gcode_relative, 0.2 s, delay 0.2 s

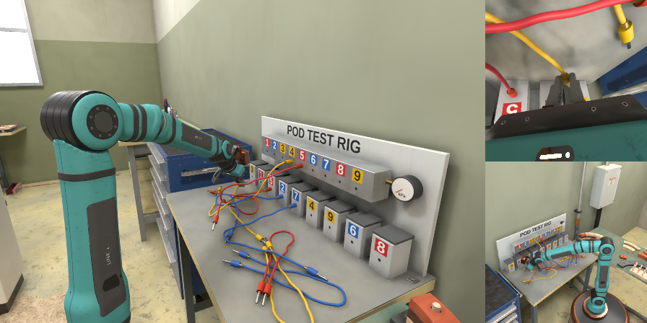R 731 195 49, 60 8 -80, -14 99 0, 14. Camera -60 -607 479, 68 68 -28, 70 -71 -2

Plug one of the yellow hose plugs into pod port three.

G91 G1 X10.0 Y16.2 Z-0.1 A-0.1 B-0.1 C-7.5 S0.1
